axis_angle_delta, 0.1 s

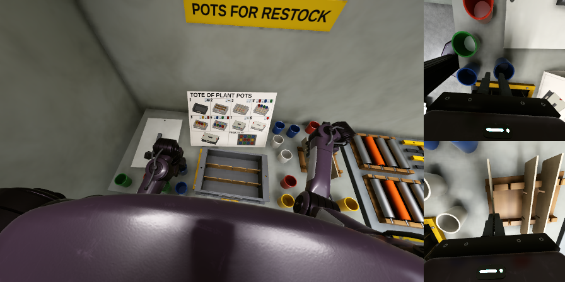R 497 -435 70, 0 0 -100, -1 -100 0, 2. L 331 189 98, 0 0 -100, 100 -1 0, 18. Base. Camera 122 8 752, 50 7 -86, 13 -99 0

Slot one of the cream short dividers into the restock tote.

right position: -0.8 2.1 3.6; rotation: 0.10 0.12 0.99 0.5; gripper: 0.0
left position: -0.1 0.0 0.0
base: 0.0 0.0 0.0
